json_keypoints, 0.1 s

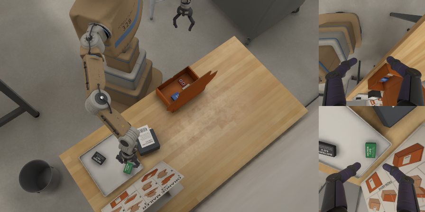R 340 -694 123, 1 -21 -98, 100 2 0, 51, tips 0 -34 146, 0 34 147. L 348 192 158, 10 -29 -95, 100 2 10, 69, tips 0 43 146, 0 -43 146. Base. Camera 535 -866 1613, -10 33 -94, 94 34 3
{"right": {"points": [339.4, -668.4, 240.2, 304.8, -694.7, 122.8, 376.1, -693.1, 123.1], "thumb": [0.0, -34.3, 146.1], "index": [0.0, 33.6, 146.9]}, "left": {"points": [336.3, 226.3, 272.0, 392.8, 192.9, 162.1, 303.8, 190.7, 153.4], "thumb": [0.0, 43.2, 146.0], "index": [0.0, -42.8, 146.1]}, "base": [0.0, 0.0, 0.000]}

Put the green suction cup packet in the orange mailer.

{"right": {"points": [339.1, -668.6, 224.3, 304.3, -694.9, 106.9, 375.6, -693.3, 107.1], "thumb": [0.0, -34.1, 146.0], "index": [0.0, 33.5, 147.2]}, "left": {"points": [336.4, 226.4, 272.0, 392.8, 192.9, 162.0, 303.8, 190.7, 153.4], "thumb": [0.0, 43.4, 146.0], "index": [0.0, -43.1, 146.1]}, "base": [0.0, 0.1, 0.000]}
